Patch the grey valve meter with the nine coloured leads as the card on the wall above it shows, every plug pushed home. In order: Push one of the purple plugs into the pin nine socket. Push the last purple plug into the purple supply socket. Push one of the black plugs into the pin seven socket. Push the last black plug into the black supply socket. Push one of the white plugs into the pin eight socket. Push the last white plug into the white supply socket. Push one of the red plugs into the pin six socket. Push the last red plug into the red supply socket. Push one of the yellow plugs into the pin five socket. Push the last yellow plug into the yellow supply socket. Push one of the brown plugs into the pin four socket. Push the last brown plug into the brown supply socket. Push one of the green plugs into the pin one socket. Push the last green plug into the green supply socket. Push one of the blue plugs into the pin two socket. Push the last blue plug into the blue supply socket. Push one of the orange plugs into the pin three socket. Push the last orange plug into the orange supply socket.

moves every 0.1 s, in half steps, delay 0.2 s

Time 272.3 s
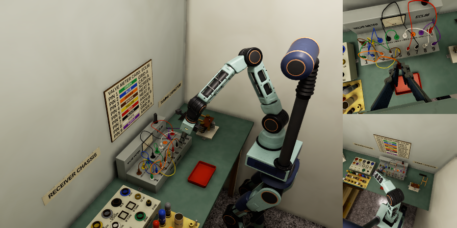C535 R514748554472594520540492591010e599638577

R480492609507490527500
R469502603505492528500
R456516573502494524500
R450528539501496520500
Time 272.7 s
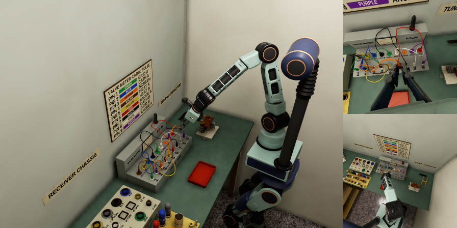C535 R512744577453585523533493594010e614632574

R447538523503496518500e450530551
R458550513501496516500e453550593
R465558510499498518500e456570621
R470564503500498520500e457584623
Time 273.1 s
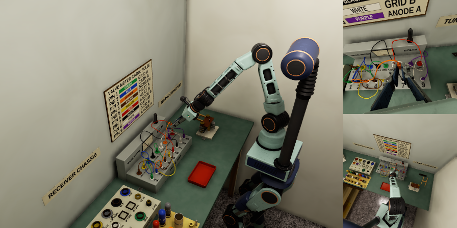C535 R502751589439576522529496596010e605638585

R478570500500498520500e457598615
R487576498499498518500e459606605
R494560499498498513500e469582568
R500542498e480548534
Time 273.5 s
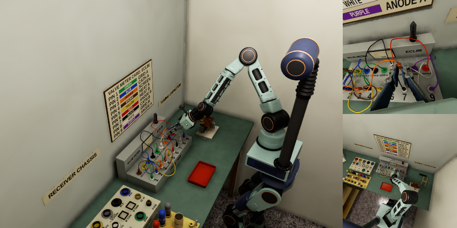C535 R497766591429567521528500596010e597658610

R502522498500500502500e488522512
R500510498
R500504500
hold
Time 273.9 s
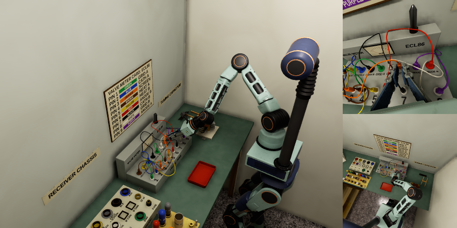C535 R497774590426564520527502596010e594664614

hold
hold
hold
R496512503
R495522505
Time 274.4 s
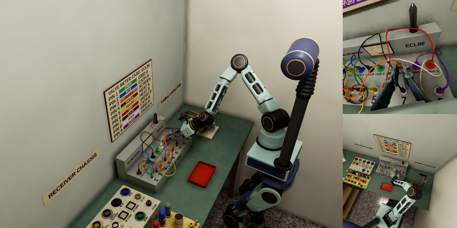C535 R497775590426564520528502596010e594665615

R492518510
R488504514
R490500514
R493500509
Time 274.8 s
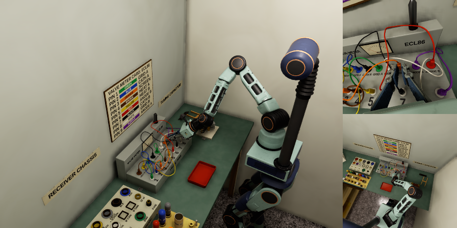C535 R496778592426564520528502596010e592668616

R497502505
R498504502
R500508500
R500510500
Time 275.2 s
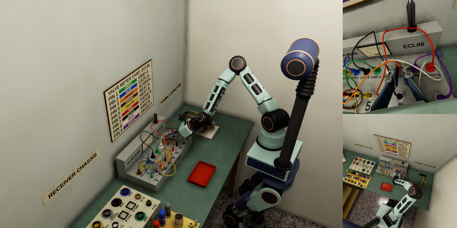C535 R494778594426564520528502596010e592668617

R500512500
hold
R500506502
hold
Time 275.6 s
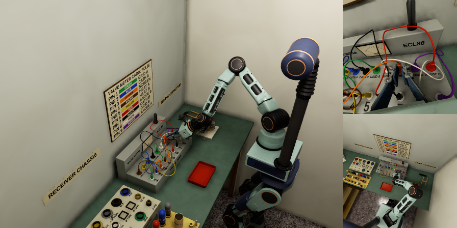C535 R494779594426564520527502596010e592670618

hold
R500510500
R500520500500500500500
R500526500500500502500
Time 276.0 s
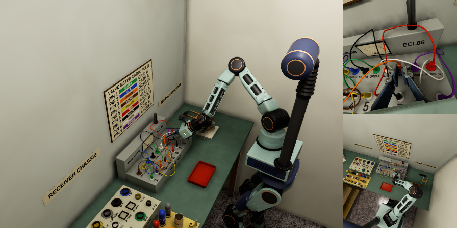C535 R494780594426564520527502596010e592671618

R500530500498500502500
R500526500
R498528500
R498526500496500490500
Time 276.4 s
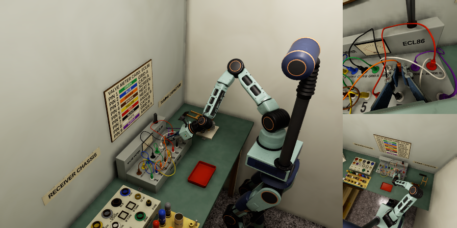C535 R494782594423561521527502596010e591676621

R496526501495500485500
R496526501495500483500
R496524501496500487500
R498518500497500492500
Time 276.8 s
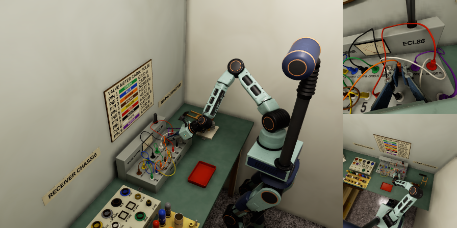C535 R494781594425563520527501596010e590673619

R500508500498500500500
R502502500498500502500
R500498500
hold
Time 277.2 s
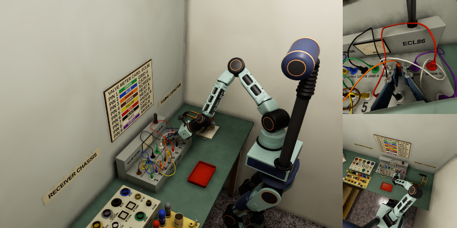C535 R494781594426564520527502596010e591672619

hold
R500498500500500502500
hold
hold
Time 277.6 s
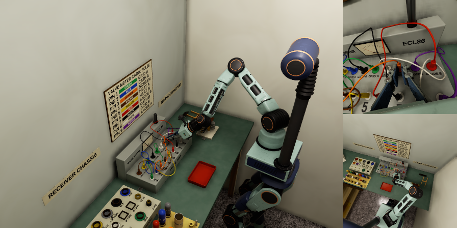C535 R494781594426564519527502596010e591672619

R500498500500500500521
hold
hold
hold
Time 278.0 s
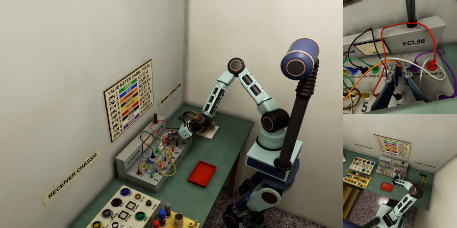C535 R494781594426564519527502596012e591672619

R504496497e499490492
R511476496
R523454492
R535432490500504500500
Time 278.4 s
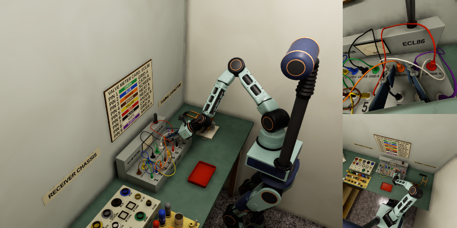C535 R494780593426564519527502596032e592669618

R540418483500506500500
R540410475500506500500e552404428
R539412469502508500500e554404411
R536416459502508498500e554412401
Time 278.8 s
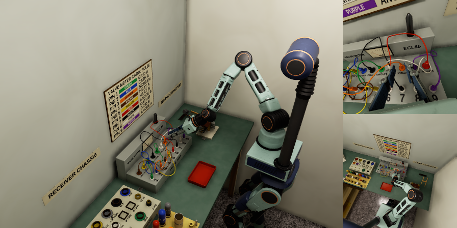C535 R501767591426564521529503596032e600657612

R534420449500508498500e556418389
R527430447500508500500e550434390
R521442448500506500500e546448392
R515458457500504500500
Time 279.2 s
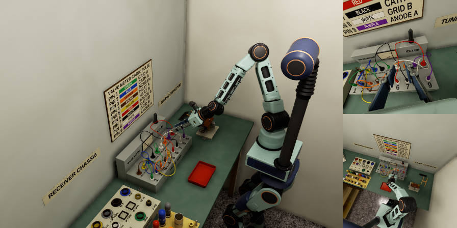C535 R508749583428564525534502594032e611638591

R509472470
R503486485500502500500
hold
hold
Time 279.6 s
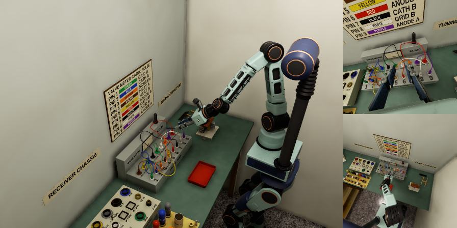C535 R512739573428564528538502593032e619630572

hold
hold
hold
hold
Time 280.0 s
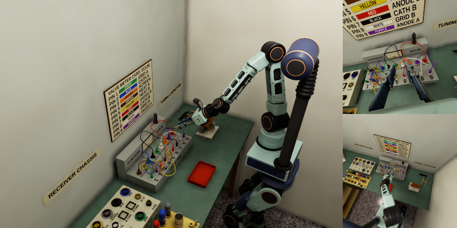C535 R512738573429564528538502592032e620630570

hold
hold
hold
hold
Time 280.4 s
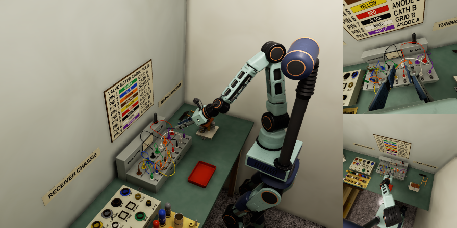C535 R512738573429564528538502592032e620630571

hold
hold
hold
hold
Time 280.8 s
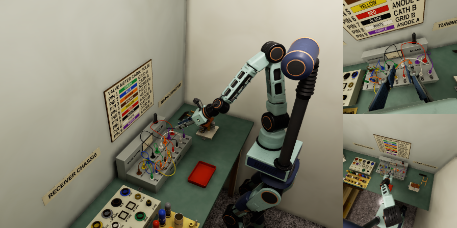C535 R512738573429564528538502592032e620630571

done
